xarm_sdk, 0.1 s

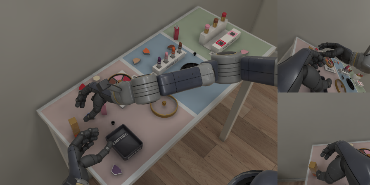R 592 161 889, 25 62 -75, 93 -37 0, 40, tips 15 19 125, 23 74 125, 6 74 125, -10 40 66, -21 39 59. L 477 196 899, 0 -99 -14, -100 0 3, 43, tips 15 -18 124, 21 -75 125, 4 -75 125, -12 -76 122, -28 -78 109. Base. Camera 139 414 1581, 42 -47 -78, -74 -67 -1
right.set_servo_cartesian([591.6, 161.3, 889.3, 180.0, -41.8, 68.1])
right.set_gripper_position(354)
right.move_thumb(14.7, 19.4, 124.6)
right.move_index(23.5, 74.4, 125.5)
right.move_middle(6.0, 74.5, 125.1)
right.move_ring(-9.8, 40.4, 65.9)
right.move_little(-21.5, 39.1, 59.4)
left.set_servo_cartesian([477.4, 195.8, 899.2, 168.8, -81.6, -78.9])
left.set_gripper_position(377)
left.move_thumb(15.2, -17.9, 124.0)
left.move_index(20.9, -75.5, 125.1)
left.move_middle(4.1, -75.4, 125.1)
left.move_ring(-12.4, -76.5, 121.7)
left.move_little(-27.5, -78.2, 108.8)
base.move(0.0, 0.0, 0.0)

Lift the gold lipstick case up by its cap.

right.set_servo_cartesian([593.1, 165.1, 885.4, 180.0, -41.8, 68.1])
right.set_gripper_position(312)
right.move_thumb(14.7, 23.5, 124.6)
right.move_index(23.5, 70.4, 125.5)
right.move_middle(6.0, 70.5, 125.1)
right.move_ring(-9.9, 40.6, 66.2)
right.move_little(-21.3, 39.1, 59.5)
left.set_servo_cartesian([477.5, 195.9, 899.2, 168.9, -81.6, -78.9])
left.set_gripper_position(374)
left.move_thumb(15.3, -17.8, 124.0)
left.move_middle(4.2, -75.7, 125.0)
left.move_ring(-12.4, -76.3, 121.7)
base.move(0.0, -0.1, 0.0)
